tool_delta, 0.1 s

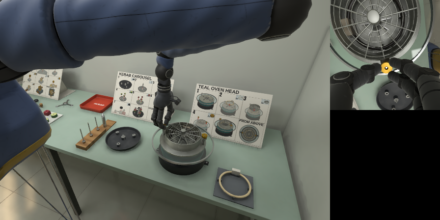R -3 536 747, -1 100 -1, -62 -1 -79, 13, tips 0 -19 177, 15 17 178, -15 17 177. Base. Camera 725, 0 53 85, 100 0 0

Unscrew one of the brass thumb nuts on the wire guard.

R499502503501500452487t500507498i500498499m500498499 B500500500
